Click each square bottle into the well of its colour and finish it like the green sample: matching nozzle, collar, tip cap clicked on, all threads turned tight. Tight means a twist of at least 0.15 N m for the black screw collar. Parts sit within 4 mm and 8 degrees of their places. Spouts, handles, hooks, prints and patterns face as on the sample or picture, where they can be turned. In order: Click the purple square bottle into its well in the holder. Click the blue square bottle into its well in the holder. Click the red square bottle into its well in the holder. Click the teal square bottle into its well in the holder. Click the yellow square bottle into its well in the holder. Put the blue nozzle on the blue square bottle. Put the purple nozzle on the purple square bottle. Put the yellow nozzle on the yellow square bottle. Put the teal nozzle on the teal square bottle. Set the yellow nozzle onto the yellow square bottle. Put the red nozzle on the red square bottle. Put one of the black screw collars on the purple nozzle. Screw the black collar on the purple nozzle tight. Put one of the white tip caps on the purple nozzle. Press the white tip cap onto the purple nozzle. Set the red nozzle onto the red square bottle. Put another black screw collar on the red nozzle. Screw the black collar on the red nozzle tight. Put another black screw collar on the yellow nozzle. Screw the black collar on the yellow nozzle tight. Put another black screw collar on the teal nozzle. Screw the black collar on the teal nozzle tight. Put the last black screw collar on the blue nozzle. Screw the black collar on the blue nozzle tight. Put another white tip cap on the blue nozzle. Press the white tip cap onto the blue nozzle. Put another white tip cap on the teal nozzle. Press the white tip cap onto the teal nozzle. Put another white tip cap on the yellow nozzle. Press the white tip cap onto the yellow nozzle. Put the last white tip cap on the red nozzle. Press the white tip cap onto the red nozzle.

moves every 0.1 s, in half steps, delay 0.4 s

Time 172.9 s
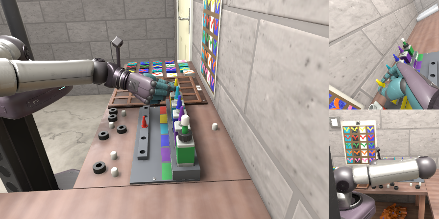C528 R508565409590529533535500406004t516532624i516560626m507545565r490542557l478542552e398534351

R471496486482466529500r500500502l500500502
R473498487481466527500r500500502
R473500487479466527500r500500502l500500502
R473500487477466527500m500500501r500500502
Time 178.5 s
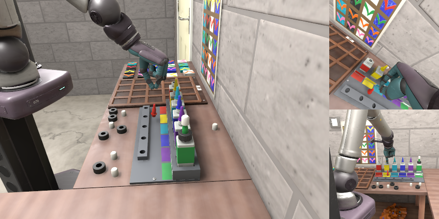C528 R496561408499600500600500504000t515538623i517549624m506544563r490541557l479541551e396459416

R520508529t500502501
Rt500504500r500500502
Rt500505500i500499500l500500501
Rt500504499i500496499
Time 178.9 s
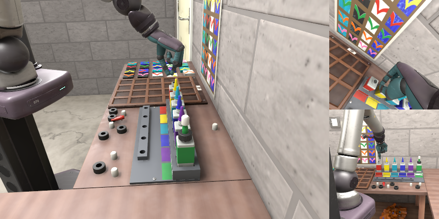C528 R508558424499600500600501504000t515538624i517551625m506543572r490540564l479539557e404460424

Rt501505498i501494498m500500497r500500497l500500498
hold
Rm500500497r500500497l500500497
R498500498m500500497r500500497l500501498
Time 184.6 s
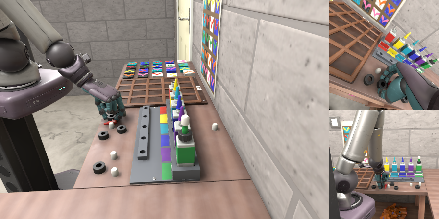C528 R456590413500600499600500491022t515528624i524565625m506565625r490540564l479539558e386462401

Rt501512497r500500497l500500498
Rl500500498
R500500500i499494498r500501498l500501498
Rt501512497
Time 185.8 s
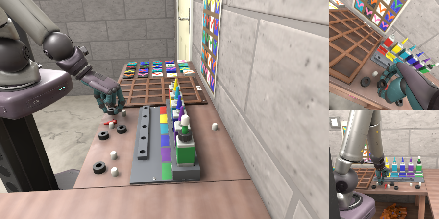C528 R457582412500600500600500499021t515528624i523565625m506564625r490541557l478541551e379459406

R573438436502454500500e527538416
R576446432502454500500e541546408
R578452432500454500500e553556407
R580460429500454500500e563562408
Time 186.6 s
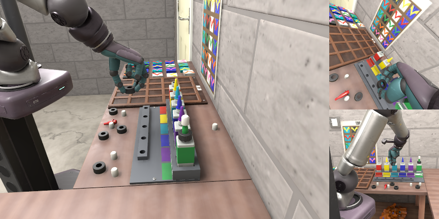C528 R479557393500600500586500550021t515528624i523565625m506564625r490543556l478542551e376467390

R586482427500456498500
R584490425498454498500
R574502434498460500500
R557514449498468500500
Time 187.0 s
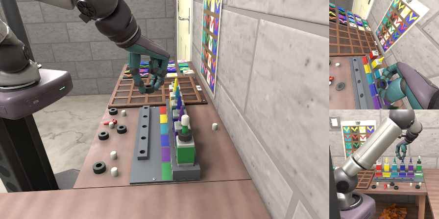C528 R493552380500600500569500572021t515528624i523565625m506564625r490543556l478542551e390479376

R536518468500478500500
R515512485
hold
hold
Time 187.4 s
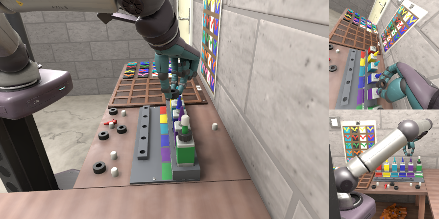C528 R507551368500600500549500587021t515528625i523565625m506564625r490543556l478542551e411496370

R498498500498500500500
hold
hold
R500510502498500502500
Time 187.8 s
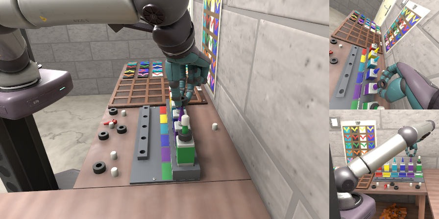C528 R511553365500600500542500591021t515528625i523565625m506564625r490543556l478542551e421504371

R502522504498500506500
R502536504
R502544502
R500542500t499514496
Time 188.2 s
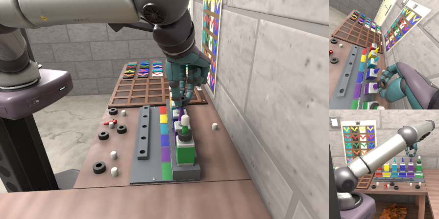C528 R511554365500600499542501591021t515528625i523565625m506564625r490543556l478542551e421504371

R498534500
R498524502
R498516502498506500500
R498510500498540500500
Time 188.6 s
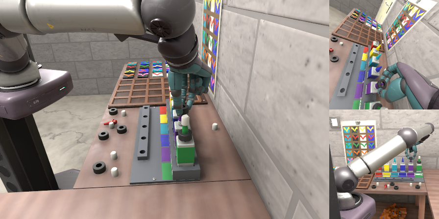C528 R511560365497600499542502591021t515528625i523565625m506564625r490543556l478542551e423506372

R500502500500580500500
R498502500500610500500
R500502500500622498500
R500502502500624498500
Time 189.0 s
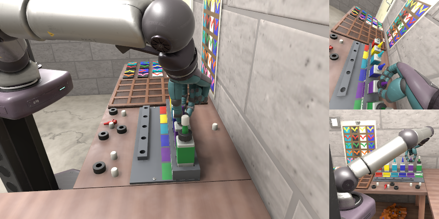C528 R511564365497600499543503590021t514528624i523565625m506564625r490543556l478542551e422508370

R498502500500618498500t502515496
R498502500500584498500
R498500500500544498500
hold
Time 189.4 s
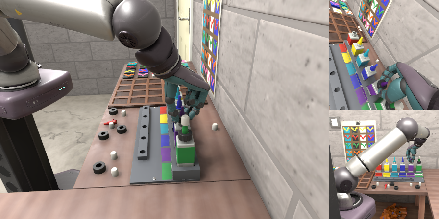C528 R511564365496600501592503540021t513528624i523564624m506563625r490543556l478542551e407489374

hold
hold
R500502502498500500500t502511497i500496499m500495498
Rt501504499i500499500m500498500
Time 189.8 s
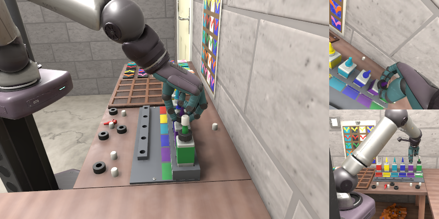C528 R511564365498600502600502504021t513528624i523564624m506563625r490543556l478542551e406480382

R498500502496490496500t500499500i500501500m500501500
R496498502492480492500t500497500i500504500m500503500
R494498502489472489500t500496500i500505500m500505500e476516467
R494496502487470489500t501495500i500507501m500508501r500500503l500499504
R496494502492478492500t501497500i500504501m500506501r500499503l500499503
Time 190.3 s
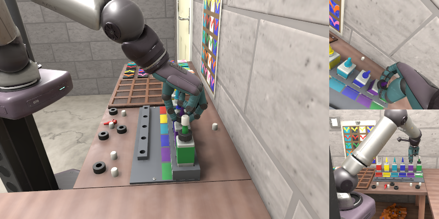C528 R511564365498600502600502503022t514527624i524564624m506564625r490543556l478542551e406479383

Rt501499500r500498507l500498505
R498498502m501500500r500499504l500499503
Rr500500504l500500503
Rr500500502l500500503
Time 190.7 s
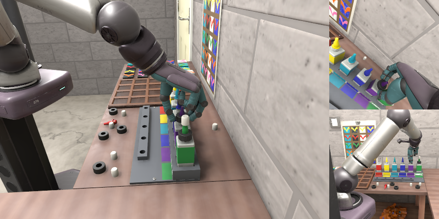C528 R511564365503600497599497516031t514523624i524570625m506569625r490543556l478541551e403481379

R500498504t500496500i500505500m500505500r500500502l501500502
R517500519502500506500r500500502
R534502534503500514500r500500502l501500501
R546504539505500520500
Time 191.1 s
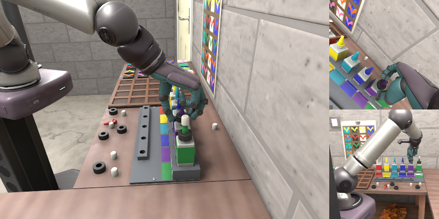C528 R511564365505600495598496521035t515521624i524572625m507572626r490541563l478540557e402481378

R546504531505500520500r500499501
R543502516t501505500
R540500500500500506500t499508500
R533498482t498508499
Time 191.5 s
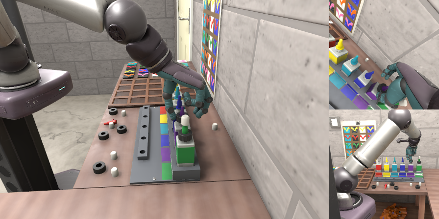C528 R514564368500600496598501521046t514515625i524576625m506577626r490541565l479539559e405482379

R522498471t496506499
R508500465t497502499
R494500466t499498500
R480500471
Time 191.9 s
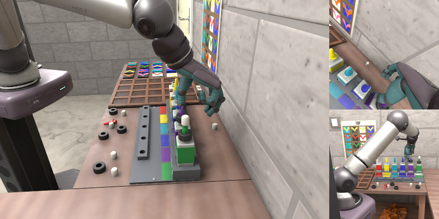C528 R521565371492600498597508521045t518517625i524576625m506577626r490540566l479539559e415486382

R469500478t500496501
R462500492t500494501
R458500504t501491501
R465500522t503490501
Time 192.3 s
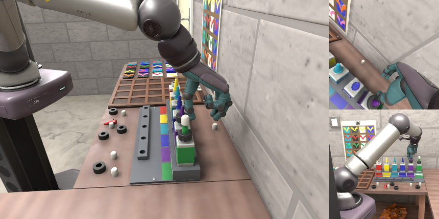C528 R523565366493600498597508521040t515522624i524576625m506577626r490540566l479539559e418489380

R474500534t506490501
R490500543t509495501
R506500542t509500501
R522500535t507504500
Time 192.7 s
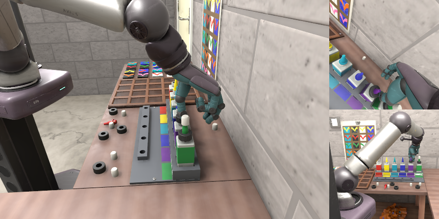C528 R517565364493600498597508521044t509518624i524576625m506577626r490540566l479539559e412486379

R531500522t504507500
R534500506t501507500
R532500490t499506500
R525500477t497505499
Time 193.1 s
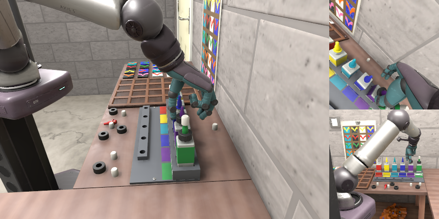C528 R516565370493600498597508521052t517509625i524576625m506577626r490540566l479539559e412484381

R514498469t496503499
R498500466t495501500
R484498467t496499500
R470500474t496497500
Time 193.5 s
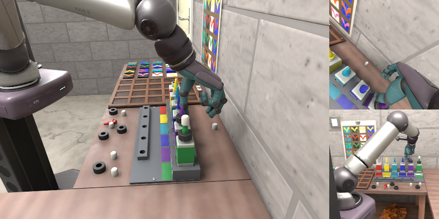C528 R523565370492600498597508521043t520518625i524576625m506577626r490540566l479539559e418488382

R463500484t497494500
R460502500t498492501
R461502516t501490501
R472502532t504490501
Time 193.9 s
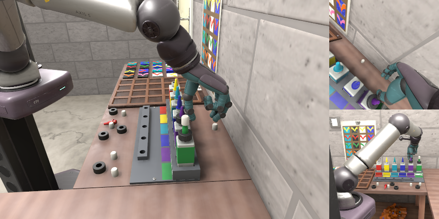C528 R522565364493600498597508521037t515524623i524576625m506577626r490540566l479539559e417489380

R484500541t507492501
R502500542t509497501
R516500539t509502501
R528500527t506506501
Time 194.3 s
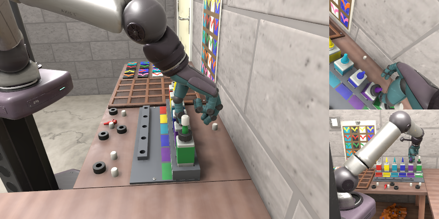C528 R517566364493600498597508521044t508518624i524576625m506577626r490540566l479539559e413487379

R535498514t503509500
R534498496t500509500
R529500482t498508499
R516500471t497505499
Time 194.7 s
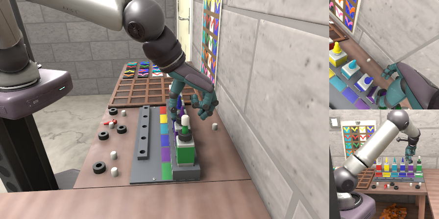C528 R517566370492600498597508521054t517508625i524576625m506577626r490540566l479539559e413484381

R504500466t496502499
R488498467t497499500
R474500471
R465500482t497494501
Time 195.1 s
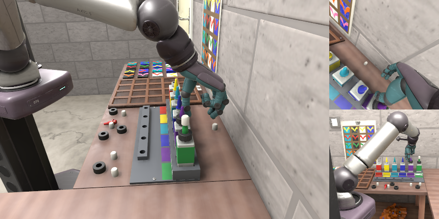C528 R523566369492600498597508521042t518520624i524576625m506577626r490540566l479539559e418488382

R460502494t498491501
R461502512t500489501
R463500524500500498500t503488501e468478498
R459496522497500486500t506491501
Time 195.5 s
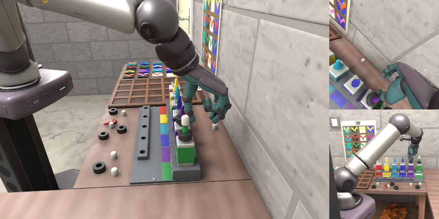C528 R522566364493600498597508521036t515525623i524576625m506577626r490540566l479539559e417489380

R453494511495500474500t508496501
R460494500495500476500t506500501
R476496497497500486500t501504500
Rt499505500
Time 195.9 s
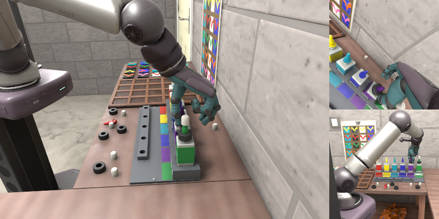C528 R515566365495600497598506521049t511512624i524576625m506577626r490540566l479539559e410485379

Rt498505500
Rt499503500
R502498504
R519498517502500506500
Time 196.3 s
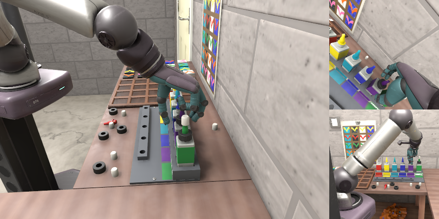C528 R511565365505600495598496521048t516513625i524576625m506577626r490540566l479539559e402482378

R538498532503500514500
R546502537505500520500
R544502532505500520500
R539502518503500514500t500506499
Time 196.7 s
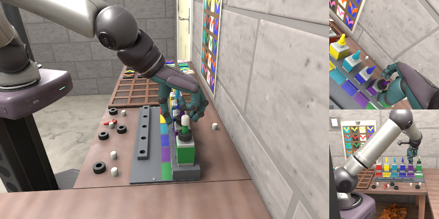C528 R511565366504600495598497521044t515517625i524576625m506577626r490540566l479539559e403482378

R538500504t498509499
R531500488t497509499
R525498475t496506499
R510500467
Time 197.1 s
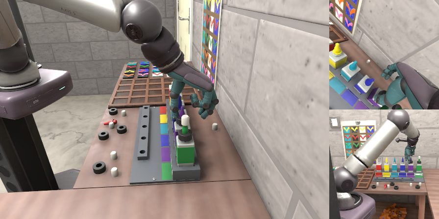C528 R518566371494600498598506521050t517511625i524576625m506577626r490540566l479539559e411484381

R500498466t498500500
R486500471t500497501
R475498475
R465500486t500494501
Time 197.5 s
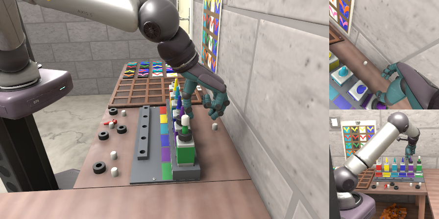C528 R524566368492600498597508521040t515521624i524576625m506577626r490540566l479539559e418489381

R460500496t501492501
R463500514t502490501
R465500524500500498500t505490501
R461498522497500486500t507492500
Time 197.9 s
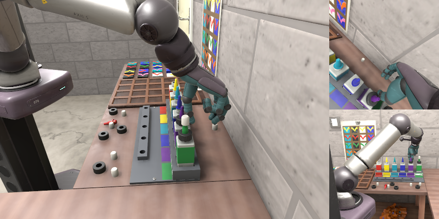C528 R522566364493600498597508521037t514524624i524576625m506577626r490540566l479539559e417490380

R454496509495500474500t509497500
R462494500495500476500t507501500
Rt500504500
R494498500t497505500
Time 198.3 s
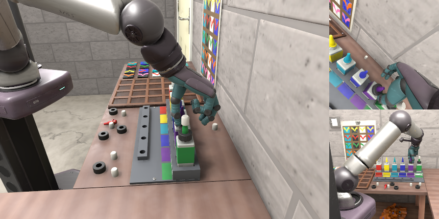C528 R516566365493600497597507521048t510513625i524576625m506577626r490540566l479539559e412486379

R498498502500500498500
hold
hold
R498498500
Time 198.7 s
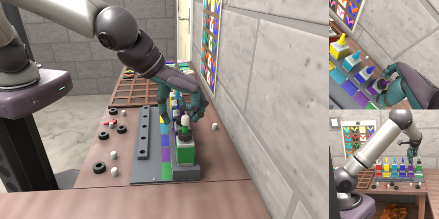C528 R511566365505600495598496521047t517514625i524576625m506577626r490540566l479539559e402482378

R502500502500500502500
R519500517502500508500
R538502532503500514500
R546502539505500520500
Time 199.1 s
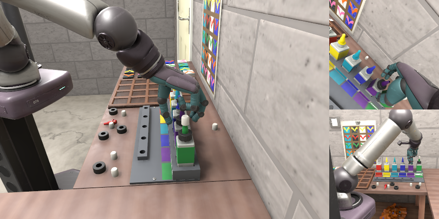C528 R511566366506600495598496521045t515517625i524576625m506577626r490540566l479539559e402482378

R542504530505500522500
R539502518t500506500
R538500502t499509500
R533500486t497510499
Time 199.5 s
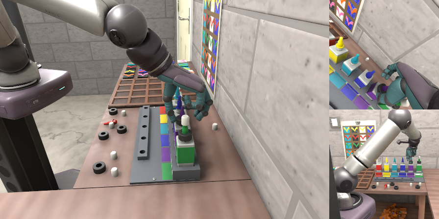C528 R515566369499600496598502521050t515512625i524576625m506577626r490540566l479539559e409483380

R525498475t496507499
R512500467t496504499
R500498466t497500500
R484500469t500497500
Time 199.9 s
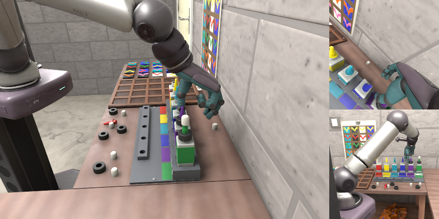C528 R521567371492600498597508521045t518516625i524576625m506577626r490540566l479539559e416486382

R475498475
R465498486t502495501
R462498498t502493501
R463500514t503492501
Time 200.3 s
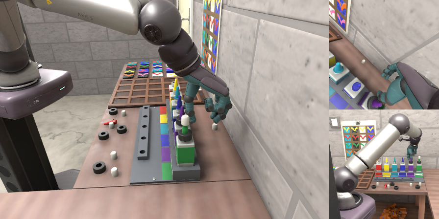C528 R523567365492600498597508521040t514521624i524576625m506577626r490540566l479539559e418490380

R465500526500500498500t505492501
R461496522497500486500t507493501
R455494513495500474500t509496501
R462492500495502476500t507501500
